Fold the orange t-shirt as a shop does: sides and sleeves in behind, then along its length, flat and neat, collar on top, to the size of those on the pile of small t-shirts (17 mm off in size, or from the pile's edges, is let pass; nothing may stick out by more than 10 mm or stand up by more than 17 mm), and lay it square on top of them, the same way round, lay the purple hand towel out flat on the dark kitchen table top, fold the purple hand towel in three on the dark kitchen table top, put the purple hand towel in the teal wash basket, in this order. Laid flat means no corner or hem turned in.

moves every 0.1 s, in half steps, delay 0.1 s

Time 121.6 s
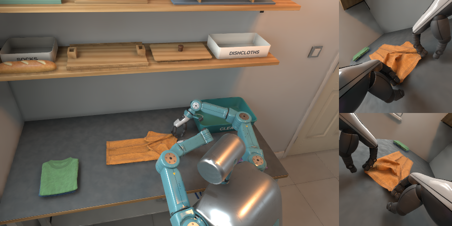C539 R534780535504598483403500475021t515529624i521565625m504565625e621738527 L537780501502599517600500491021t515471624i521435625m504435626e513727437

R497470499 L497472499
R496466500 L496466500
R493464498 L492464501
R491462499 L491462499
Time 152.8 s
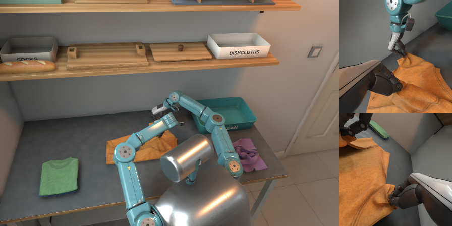C539 R499771554500600500400500499000t513542624i522547625m502550625e579735516 L504757510501600500551500414000t512456624i521456623m502449626e466717436

L515516512500508500500
L513516512500510500500
L511516513500510500500
L510518511502510499500
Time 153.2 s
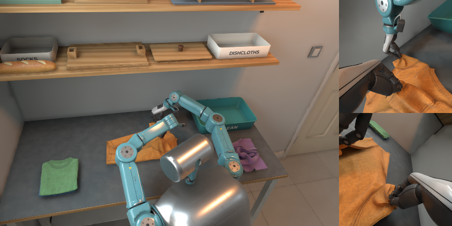C539 R499771554500600501400500499000t513542624i522547625m502550625e579735516 L507760512500600500545500411000t512456624i521456623m502448626e467719437

L510520511502510499500
L509522512500510500500
L509524514500510500500
L507526514500510500500e504510505
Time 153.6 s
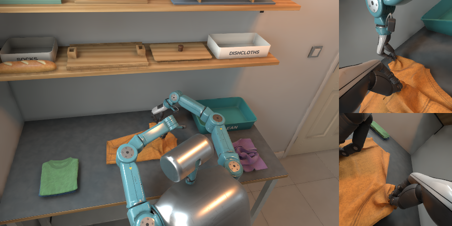C539 R499771554500600501400500499000t513542624i522547625m502550625e579735516 L509764515501600500538500408000t512456624i521456623m502448627e468723439

L505528513500510500500
L504528511500510500500
L504530511500508500500
L502532510500506500500
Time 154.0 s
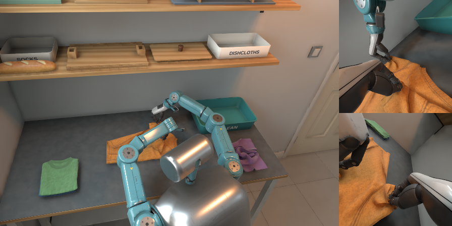C539 R499771554500600500400500499000t513542624i522547625m502550625e579735516 L510770517501600500532500405000t512456624i521456623m502448627e468725439

L502532510502504499500
L500532511502504499500
L496530512500500500500
L492526512500496500500
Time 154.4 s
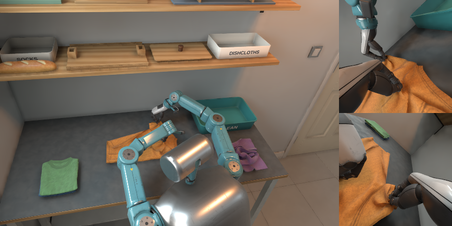C539 R499771554500600501400500499000t513542624i522547625m502550625e579735516 L510777520501600500528500404000t512456624i521456623m502448627e468730441

L489516510500492500500
L484508510500490500500
L483504511500490500500
L482502509500490500500
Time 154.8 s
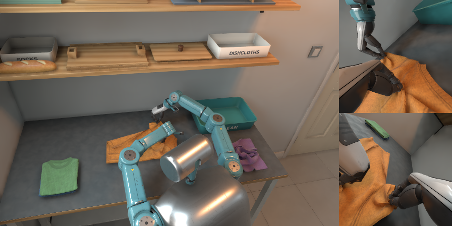C539 R499771554500600501400500499000t513542624i522547625m502550625e579735516 L508780522501600500533500406000t512456624i521456623m502448627e469731441

L483500506501490502500e503510503
L485500506501490502500e500512500
Le500508500
L496502501
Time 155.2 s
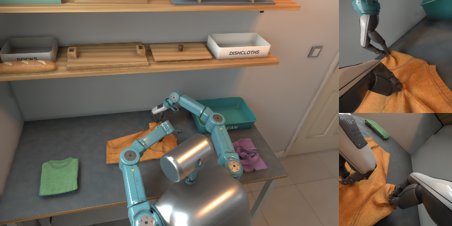C539 R499771554500600501400500499000t513542624i522547625m502550625e579735516 L504781524500600500541500409000t512456624i521456623m502448627e469734442

hold
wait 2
L503500501i497518490
L504502505t506478489i498508495m502508494
L505502507t504498498i500493501m501496498
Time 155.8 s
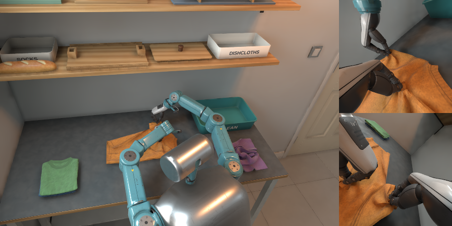C539 R499771554500600500400500499000t513542624i522547625m502550625e579735516 L504781524500600500541500409000t512456624i521456623m502448627e470734442

L503502509t502514501i499482502m501487500
L502500512t502518501i497486501m501489499
L503500514t502517502i500487501m501491500
L502500516t500506501i499493501m501497500
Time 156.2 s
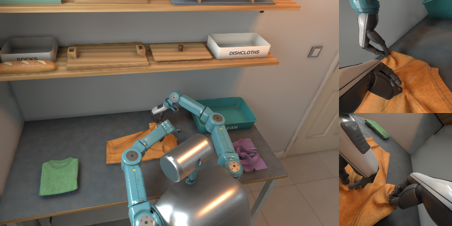C539 R499771554500600501400500499000t513542624i522547625m502550625e579735516 L505781526500600500541500409014t515468624i522441625m504436625e473734443

L501500519t500501500
L502500518m500501500
L502500518
L502496516
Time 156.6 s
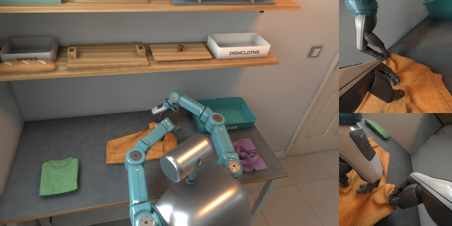C539 R499771554500600501400500499000t513542624i522547625m502550625e579735516 L505781530500600500541500409021t515472624i521436626m504434626e476735444

L501490515
L500476506
L497466499
L497474497
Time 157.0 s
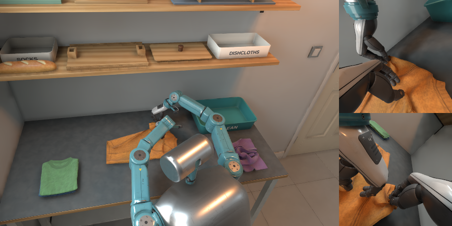C539 R499771554500600500400500499000t513542624i522547625m502550625e579735516 L505778532500600500541500409021t515471624i521436626m504435626e480734445

hold
hold
hold
L500486483
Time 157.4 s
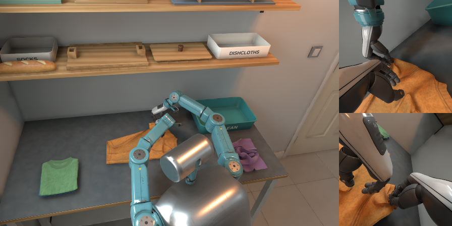C539 R499771554500600500400500499000t513542624i522547625m502550625e579735516 L505775532500600500541500409021t515471624i521436626m504435626e480733444

L499474464
L497470452
L496474448e450472480
L493478447497504499500
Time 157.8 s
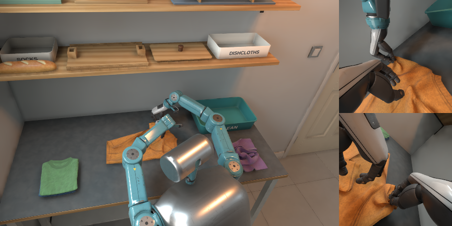C539 R499771554500600500400500499000t513542624i522547625m502550625e579735516 L505770523500600501541501409021t515471624i521436626m504435626e470728441

L492484443497508499500
L490490444500510500500
L491492448500510500500
L493494452498508501500
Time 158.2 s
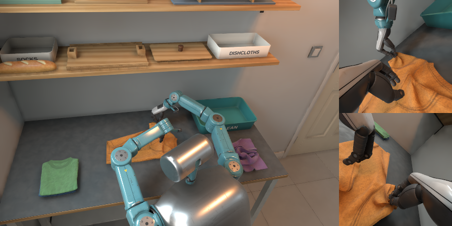C539 R499771554500600500400500499000t513542624i522547625m502550625e579735516 L503767512500600501535501406021t515471624i521436626m504435626e461726437

L494498460497508499500
L495500476
hold
hold
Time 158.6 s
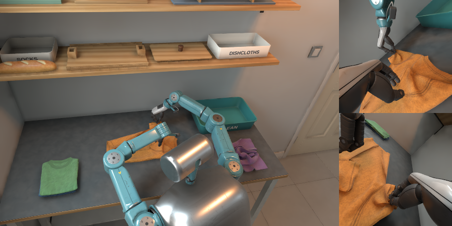C539 R499771554500600500400500499000t513542624i522547625m502550625e579735516 L502767505501600500531500405021t515471624i521436626m504435626e454726433

hold
R501490497498508501500 L489496493
R502478493498518501500 L477492485500502500500
R503472490500522500500 L469490479501504502500
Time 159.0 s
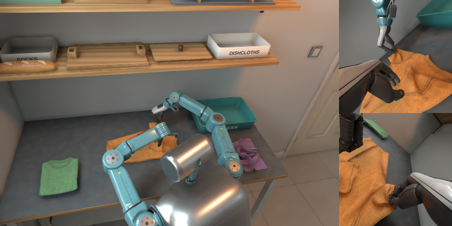C539 R499770554499600500400499503000t513542624i522547625m502550625e580734516 L500766504501600500531500405021t515471624i521436626m504435626e453726433

R505474490499522498500e523474498 L467492480e469492475
R505476490499524498500e522472496 L465492481500504500500e469492473
R504476488500526500500 L465492479
R505476485500526500500 L463492480500504500500
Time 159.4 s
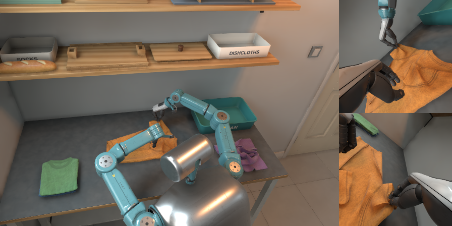C539 R500764551500600500402500521000t513542624i522547625m502550625e585729515 L493764500500600501528500404021t515471624i521436626m504435626e446724427

R506478483500528500500 L461494480498504501500
R506478481500530500500 L460496483498504501500
R507476478500532500500 L458496484500504500500
R506480476500532500500 L456496484500506500500
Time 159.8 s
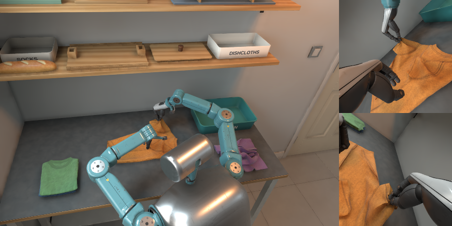C539 R501759547500600500410500544000t512543624i522547624m501551625e590723514 L484763495500600500525500403021t515471624i521436626m504435626e438726420

R507480474500532500500e512470491 L455498482500508500500
R509482471498534501500e510466488 L456498484500508500500
R508484469498536501500e508470488 L455498487500506500500
R508490469499536498500 L455498487500506500500
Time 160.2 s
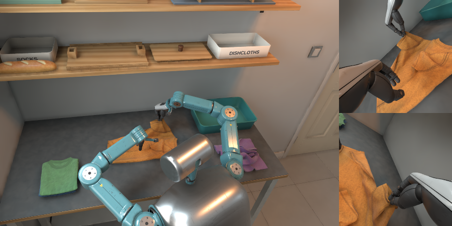C539 R503755542500600500422500562000t512544624i522546624m501551626e593718512 L475763492500600500520500402021t515471624i521436626m504435626e433727414

R508496469499536498500 L455498487499506498500
R507500468500536500500 L455498489500506500500e480504469
R509502467500536500500 L457498493500506500500e483502470
R509504467500536500500 L459498492500506500500
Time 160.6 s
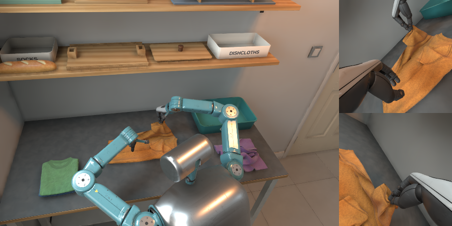C539 R505755534500600500444500583000t512545624i522546624m501551626e592712510 L464762489501600500515500401021t515471624i521436626m504435626e427729406

R507506466500536500500 L460500491500506500500
R507510466499538498500 L462500495500506500500
R508510465499538498500 L464500496500506500500
R509510467500536500500m504486492 L464500496500504500500
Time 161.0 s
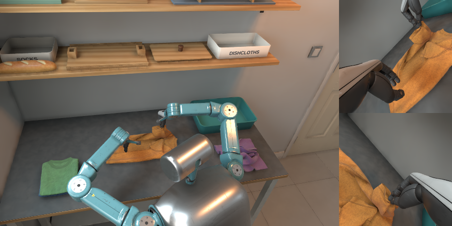C539 R507756527500600500469500595000t511545623i522546624m501551626e588709508 L456762488501600500511500401021t515471624i521436626m504435626e424731401

R509512467498534501500e477482489 L471500498500504500500
R508516469497532499500 L483500500
R506518470499530498500 L494500500
R509524471500528500500
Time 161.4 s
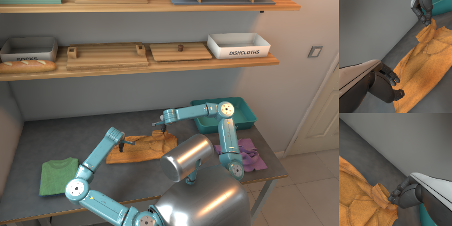C539 R508759521500600500490500599000t511546623i521544624m503553627e585706507 L452762488501600500509500400021t515471624i521436626m504435626e423732399

R509528471500526500500m502483491
R507530472500526500500
R506530475499524498500
R506530476499524498500
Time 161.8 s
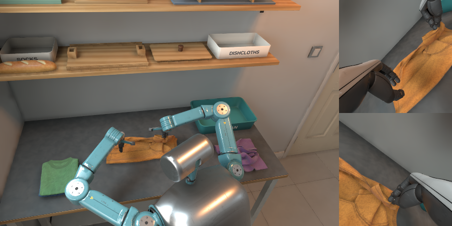C539 R510766514500600500512500599000t509546623i521543623m502554627e578707506 L452762488501600500509500400021t515471624i521436626m504435626e423732399

R504530477500524500500 L500500500
R501532480500522500500
R501532485500518500500e477502496
R501532485500516500500e475506496
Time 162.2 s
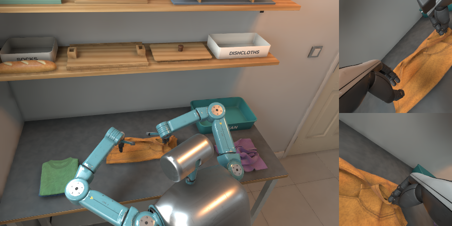C539 R511773510500600500527500596000t509546623i521543623m502554627e572708505 L452762488501600500509500400021t515471624i521436626m504435626e423732399

R498528482500516500500e475506496
R492524479500514500500e471512498
R487518477500512500500e471510496
R492510484e481502494
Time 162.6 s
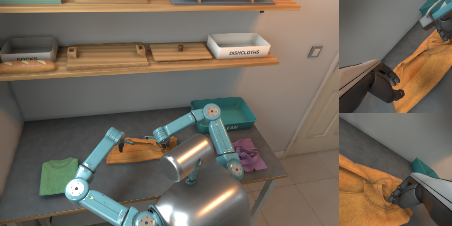C539 R510778506500600500537500593000t509547623i521543623m502554627e566710504 L452762488501600500509500400021t515471624i521436626m504435626e423732399

Ri497482490
hold
hold
L488506509
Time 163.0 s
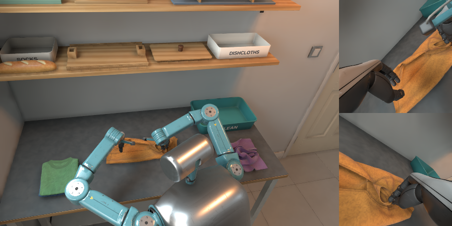C539 R509778505500600500538500593000t509546623i521543623m502554627e565710504 L452762488501600500509500400021t515471624i521436626m504435626e423732399

L477512519
L469516526
L465516528
L464516528
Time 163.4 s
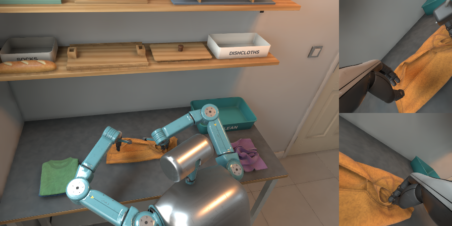C539 R509778505500600500538500593000t509546623i521543623m502554627e565710504 L446765492501600500509500400021t515471624i521436626m504435626e424734401

L464516528e506504517
L464516530e508502516
L466516530
R500500500500502500500 L469516526
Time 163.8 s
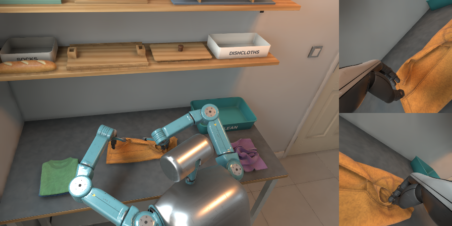C539 R509778505500600500538500593000t509546623i521543623m502554627e565710504 L439768498501600500509500400021t515471624i521436626m504435626e425735404

L472514523
L483508513
hold
L500498500
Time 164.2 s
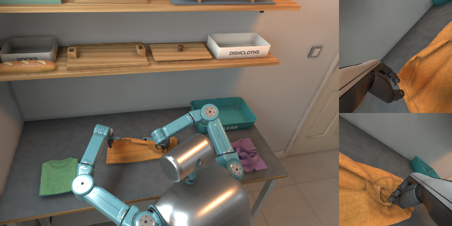C539 R509778505500600500538500592000t509546623i521543623m502554627e565710504 L434770502501600500509500400021t515471624i521436626m504435626e427737407

hold
Lt500498500i500502500m500503500
L504502505500494500500t500496499i500504499m500502499
L508504510500486500500t501488497i500509497m500504498
L509506514500482500500t500499500i500502500m500501500
L509508514500482500500t500494499i500504499m500503500
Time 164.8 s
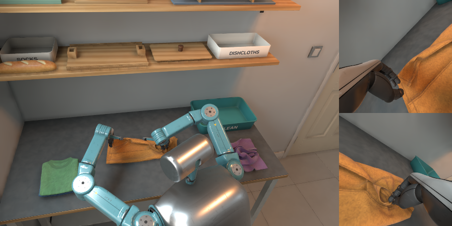C539 R509778505500600500538500592000t509546623i521543623m502554627e565710504 L435771503501600500514500401012t516466623i521441624m504438624e427737408

L509510514500480500500t501489497i500507498m500505499
L509514514500478500500t499504501i500496500m500499500
L511516513500478500500t499508502i500493502m500497501
L510518511500478500500
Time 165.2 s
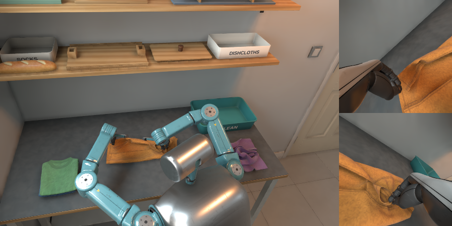C539 R509778505500600500538500592000t509546623i521543623m502554627e565710504 L437773506501600500531500405006t516462623i521442624m504440624e430736412

L508518510498478501500
L505520509498480501500
L503520509500482500500
L505522507500486500500e507500508
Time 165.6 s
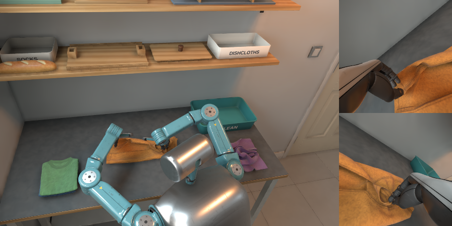C539 R509778505500600500538500592000t509546623i521543623m502554627e565710504 L439777508501600500543499410015t515468624i521438626m504438625e432737415

L503526503500492500500
L500526500501496502500
L500518500
hold
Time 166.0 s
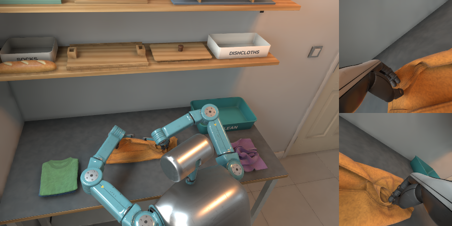C539 R509778505500600500538500592000t509546623i521543623m502554627e565710504 L439782509500600500550500413015t515468624i521438626m504438625e433738416

L500500500
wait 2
Lt500498500i500503500m500502500
L499502503t500495500i500505500m500505500
L497502503i500506500
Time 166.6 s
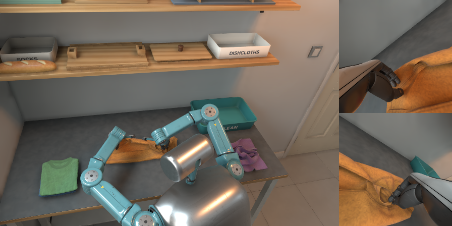C539 R509778505500600500538500592000t509546623i521543623m502554627e565710504 L439783509500600500550500413013t515468624i521439626m504439625e433739416

L497500503t500496500i500506500m500505500
L499500503t500496500i500506500m500505500
L500502504t500496500i500507499m500505500
Lt500496500i500507499m500505500
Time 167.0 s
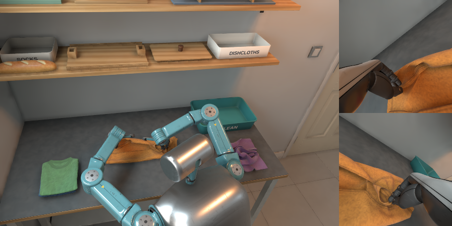C539 R509778505500600500538500592000t509546623i521543623m502554627e565710504 L439783510500600500550500413001t515462624i521446626m504446625e433739417

Lt500495500i500506499m500505500
Lt500494500m500506500
Lt501491497i499507497m500503498
Lt502476491i498514494m501508496
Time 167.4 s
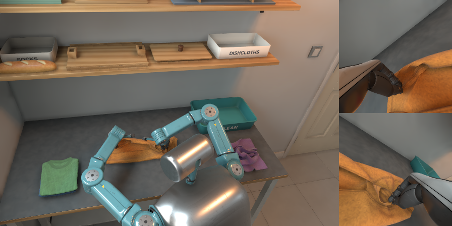C539 R509778505500600500538500592000t509546623i521543623m502554627e565710504 L439782510500600500550500413000t515463626i521452625m504450626e433739417

Lt504464483i497521489m501512493
Lt506461480i498523487m501512493
hold
hold
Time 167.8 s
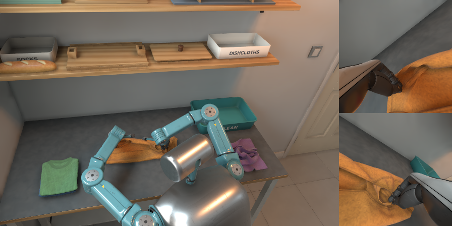C539 R509778505500600500538500592000t509546623i521543623m502554627e565710504 L439783510500600500550500413000t512455623i521456623m502452625e433739417

Lt507469483i497518490
Lt507471484
R498494505500498500500 L498498501
R495482510500494500500 L497492503500504500500i497519489
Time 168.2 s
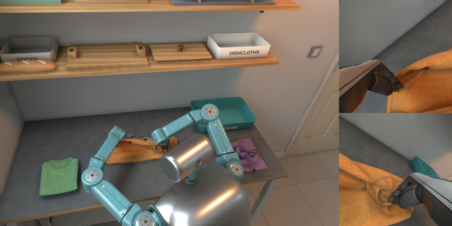C539 R509778505500600500538500593000t509546623i521543623m502554627e565709504 L438783510500600500550500413000t512451622i521456623m502452625e433739417

R495474517498492501500 L496486506500506500500
R495472521500492500500 L494484507500506500500m503512494
R494470524500492500500 L494482507500508500500
R494470524502490499500 L492484507502508499500
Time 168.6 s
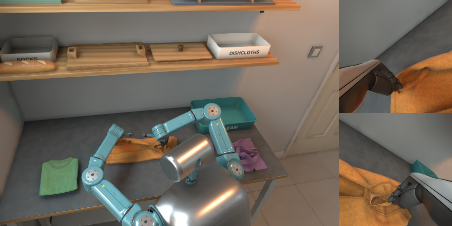C539 R508772509500600500532500595000t509546623i521543623m502554627e568708504 L437779511500600500546500411000t513451622i521457623m504451626e434738418

R493470528504488499500 L493484509502510499500m501513493
R492472531506488498500 L491484510500510500500
R493472532506488500500 L490486512500510500500
R493472534506486500500 L488486513500510500500
